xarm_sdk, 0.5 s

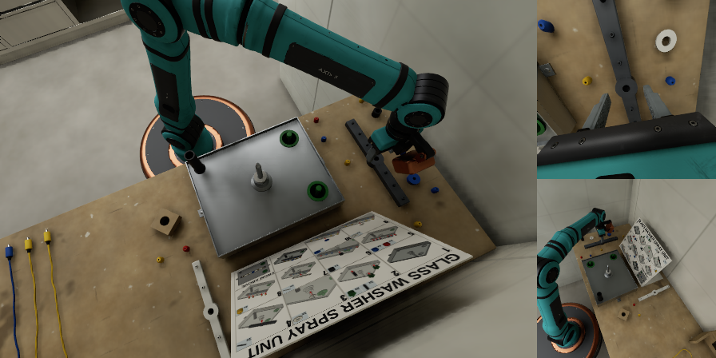R 499 582 58, 0 0 -100, -11 99 0, 58. Camera 725 220 712, -36 6 -93, 29 95 -6
arm.set_servo_cartesian([499.3, 581.6, 57.6, -179.8, 0.0, -173.7])
arm.set_gripper_position(446)

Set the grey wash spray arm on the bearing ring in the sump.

arm.set_servo_cartesian([500.7, 581.5, 22.1, -179.8, 0.0, -173.7])
